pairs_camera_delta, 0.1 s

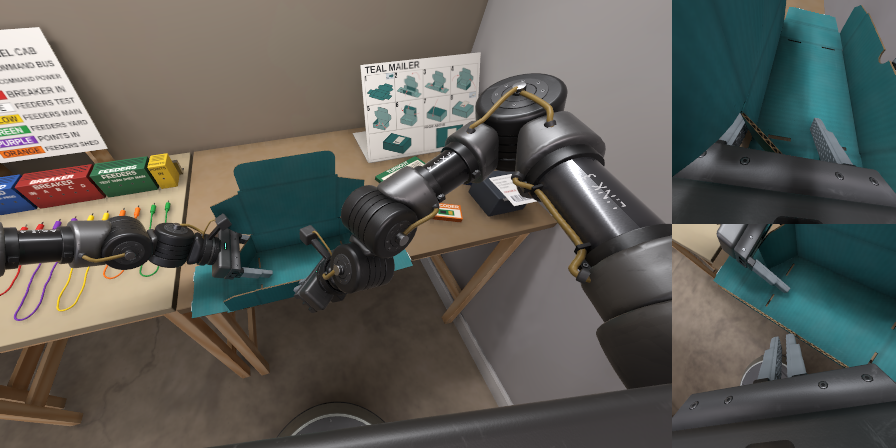R -70 132 578, -52 34 78, 50 -62 60, 8. L -179 86 696, 77 21 61, 25 78 -58, 78. Base. Camera 610, 0 -64 -77

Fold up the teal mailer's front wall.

R: position x=+27 y=-14 z=-12 rotation rx=+0.0 ry=-1.4 rz=-1.4 grip=+12 | L: position x=-1 y=+7 z=+7 rotation rx=+0.7 ry=-1.1 rz=+0.9 grip=-1 | base forward=+0 left=+0 turn_left=+0.0
